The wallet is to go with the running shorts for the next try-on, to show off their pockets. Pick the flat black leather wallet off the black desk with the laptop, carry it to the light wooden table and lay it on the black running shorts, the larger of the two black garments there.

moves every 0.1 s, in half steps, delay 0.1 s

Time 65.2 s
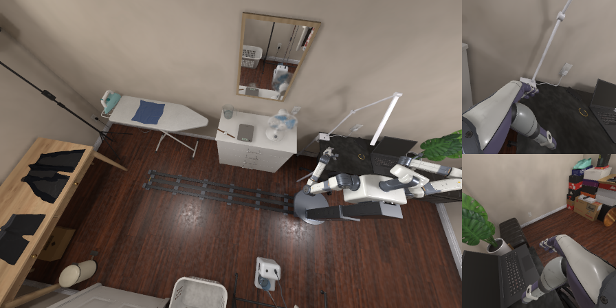C568 R907818357550569552562513422096t515488623i521606624m504606625r487607622l472604602e912742301 L779855397586551498499499400096t515512623i521394624m504394625r487393622l472396602e707874309

hold
B500500497
B500500491
B500500481
B500500471
B500500461
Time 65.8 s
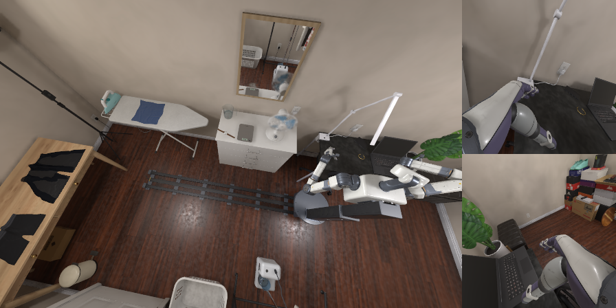C568 R910818352552569550559513420096t515488623i521606624m504606625r487607622l472604602e913742298 L783855398586551495495498400096t515512623i521394624m504394625r487393622l472396602e708874311

B500500453
B500500445
B500500437
B500500431
B500500425
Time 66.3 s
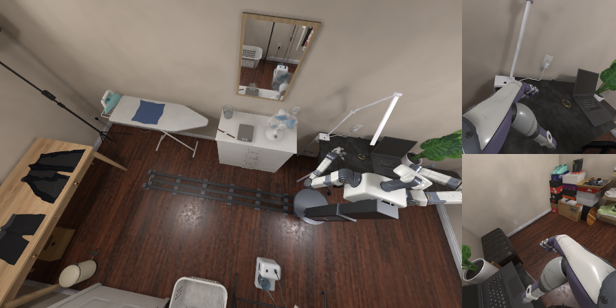C568 R920818328561569539543514411096t515488623i521606624m504606625r487607622l472604602e913742276 L804855396583551479476498403096t515512623i521394624m504394625r487393622l472396602e713874325

B500500422
B500500417
B500500415
B500500415
B500500415
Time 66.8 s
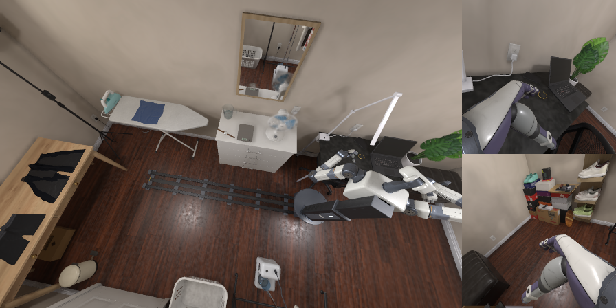C568 R927818288569569520515514402096t515488623i521606624m504606625r487607622l472604602e905742240 L835855387574551456449498414096t515512623i521394624m504394625r487393622l472396602e727874344

B500500416
B500500419
B500500421
B500500427
B500500432
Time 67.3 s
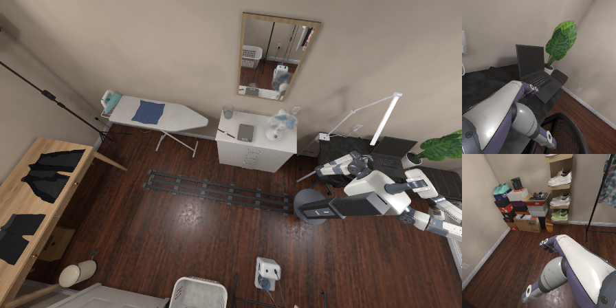C568 R921818247572569499486514402096t515488623i521606624m504606625r487607622l472604602e886742208 L863855368558551436426498432096t515512623i521394624m504394625r487393622l472396602e747874359

B500500439
B500500447
B500500455
B500500464
B500500474
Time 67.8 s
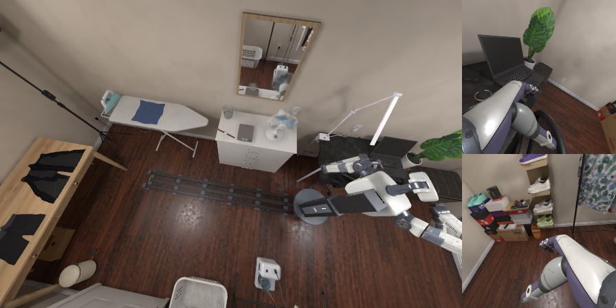C568 R911818221571569485467514407096t515488623i521606624m504606625r487607622l472604602e868742189 L877855352544551426415499448096t515512623i521394624m504394625r487393622l472396602e763874365

B500500484
B500500493
hold
hold
hold
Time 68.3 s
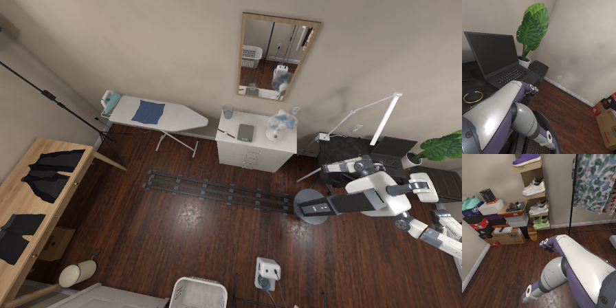C568 R908818216570569482463513408096t515488623i521606624m504606625r487607622l472604602e862742184 L880855348541551425413499451096t515512623i521394624m504394625r487393622l472396602e768874367

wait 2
Lt511491503i502492497m500496500r500499500
Lt541466500i505479489m500483497r499492497l498498499
Lt556433483i510467477m501469490r495478490l493493495
Lt544416465i511469474m502462482r492472484l488488490
Lt518433466i508480481m502469479r492472480l484484483
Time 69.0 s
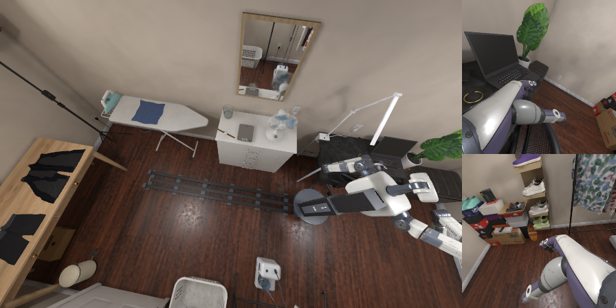C568 R908818216570569482463513408096t515488623i521606624m504606625r487607622l472604602e863742185 L880855348541551425413499451084t564469619i528370611m504370620r485379616l468393600e768874367

Lt499461476m501482484r494481483l487487486
Lt494484491i502494493m500491489r497487487l490492490
Lt495493497i501496494l495497495
L502502506502500499500t497496498i500502502m500501501r501508508l498503502
L508514533512500499500i499510510m500509509r501512512l501507507
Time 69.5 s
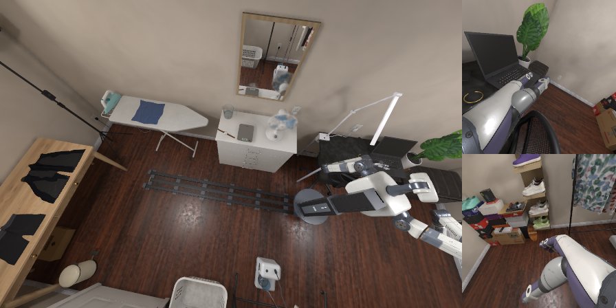C568 R908818216570569482463513408096t515488623i521606624m504606625r487607622l472604602e863742185 L880855348541551425413499451049t569414588i534355595m506346602r477353594l452379586e768874367

L515530565520500498500i498513513r501512512
L521542590529498500500i498513511m500507506r502518514l501505504
L523548601532498497500i497517512m500505503r501507506l501505503
L523548603534498496500i499508506m500505503r501509506l501505503
L524548605534498496500i499509505m500506503r501507504l502506503
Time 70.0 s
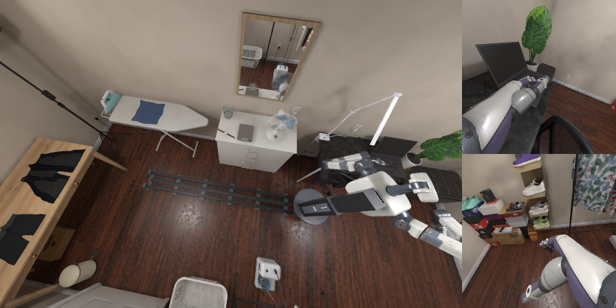C568 R908818216570569482463513408096t515488623i521606624m504606625r487607622l472604602e862742185 L884864366542564436413509452029t568412587i531375612m506362618r480373613l455392599e767871375

L523548603533498499500m500507503l501505501
L524548605535498498500m500506502l499496496
L524550602535498498500i500501501m500496496l500499498
L524548602535498498500i500502502m500496496r500500499l499498498
L523550601533498499500i500500501m500502500r500501500l501504502e517486527
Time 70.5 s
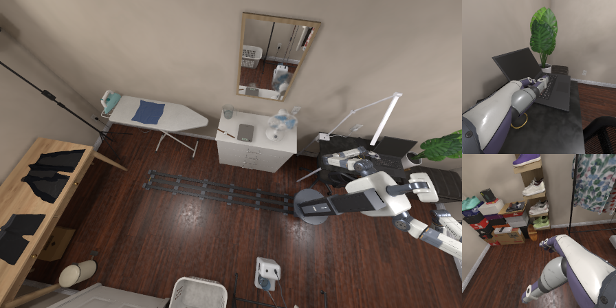C568 R908818216570569482463513408096t515488623i521606624m504606625r487607622l472604602e862742185 L890876391544578456414524455023t568412587i531381615m506369621r480380617l456395600e768866386

L524550602534498496500r500500499e520488525
L523550601534498496500i500499499r500500501
L524550602535498498500
L524550602533498499500
L524550602535498498500
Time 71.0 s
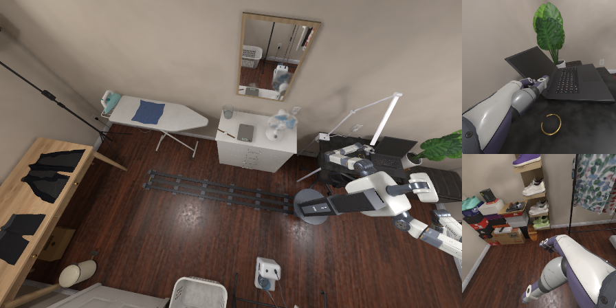C568 R908818216570569482463513408096t515488623i521606624m504606625r487607622l472604602e862742185 L895888416546586479415536463020t568412587i531381616m506373622r480380617l456399601e773863393

L524550602534498496500
L523552601534498496500r500500499
L524554598532498497500
L524558595532498497500e560490512
L526566577526498499500
